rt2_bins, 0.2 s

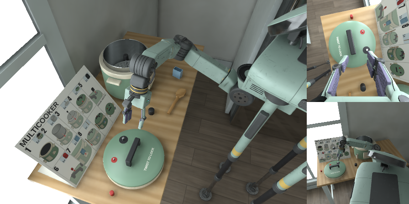R 471 477 190, -6 31 -95, 98 20 0, 51. Base. Camera 101 776 911, 41 -46 -79, -74 -67 0

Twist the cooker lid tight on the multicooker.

0 111 147 107 126 128 153 146 128 128 128
